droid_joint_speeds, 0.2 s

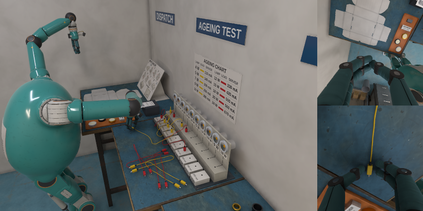R joints 91 33 -82 85 85 -76 -137, 480 -18 20, -2 4 -100, -89 -46 0, 24, tips 0 -21 146, 12 20 147, -12 20 146. L joints 21 131 8 75 -52 112 -91, 330 511 467, 0 0 -100, 0 -100 0, 0, tips 0 6 145, 12 -3 146, -12 -3 146. Torso joints 461. Base. Camera -40 -1202 824, 47 76 -45, 84 -54 -3

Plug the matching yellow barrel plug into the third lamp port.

[-0.03, -0.03, -0.02, -0.04, -0.03, 0.03, -0.02, 0.81, 0.000, 0.000, 0.000, 0.000, 0.000, 0.000, 0.000, 0.000, 0.000, -0.01, 0.00, 0.00, -0.01, 0.00, 0.00, 0.00, 1.00, 0.000, 0.000, 0.000, 0.000, 0.000, 0.000, 0.000, 0.000, 0.000, 0.000, 0.000, 0.000, 0.00]
